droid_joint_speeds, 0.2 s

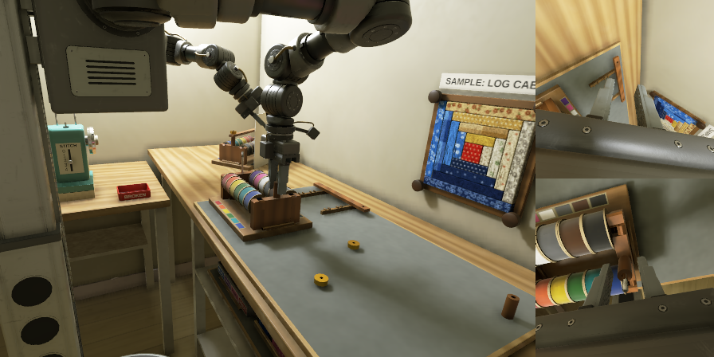R joints 92 16 -115 120 -67 -10 15, 403 -130 937, 0 0 -100, -7 -100 0, 36. L joints 80 49 -91 118 -44 -34 23, 581 194 1036, 61 -36 -71, 62 -34 71, 30. Torso joints 828. Base. Camera -32 -771 1206, 51 80 -31, 85 -52 4

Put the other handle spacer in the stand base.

[0.00, 0.00, 0.00, 0.00, 0.00, 0.00, 0.00, 0.68, 0.00, 0.00, 0.00, 0.00, 0.00, 0.00, 0.00, 0.73, 0.000, 0.000, 0.000, 0.00]
